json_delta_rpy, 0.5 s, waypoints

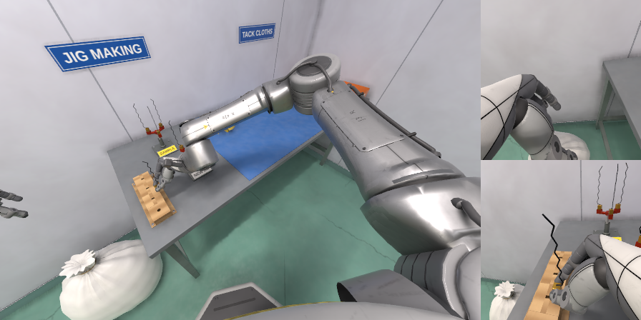R 518 205 92, -27 60 -75, 91 42 1, 2, tips 16 36 134, 17 60 135, 7 48 71, -11 45 63. L 465 526 163, 19 -35 -92, -69 -72 13, 49, tips 11 -6 134, 16 -96 136, 7 -47 80, -11 -43 71. Base. Camera 134 -12 553, 69 -14 -71, -20 -98 0

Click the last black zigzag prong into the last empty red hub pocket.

{"right": {"position": {"x": 34.4, "y": -111.8, "z": 35.3}, "rotation": {"roll": -0.4, "pitch": -1.0, "yaw": 1.9}, "grip": 0.00, "thumb": {"thumb_x": 1.0, "thumb_y": 12.7, "thumb_z": -3.1}, "index": {"index_x": 2.0, "index_y": -11.7, "index_z": -4.0}, "middle": {"middle_x": 0.0, "middle_y": 0.0, "middle_z": -2.2}, "ring": {"ring_x": 0.0, "ring_y": 1.4, "ring_z": -2.5}}, "left": {"position": {"x": 0.3, "y": -0.7, "z": 0.2}, "rotation": {"roll": 0.1, "pitch": 0.0, "yaw": 0.0}, "thumb": {"thumb_x": -0.1, "thumb_y": -0.1, "thumb_z": 0.0}, "index": {"index_x": 0.1, "index_y": 0.6, "index_z": 0.0}, "middle": {"middle_x": 0.0, "middle_y": 0.0, "middle_z": 0.1}, "ring": {"ring_x": 0.0, "ring_y": 0.3, "ring_z": 0.4}}}
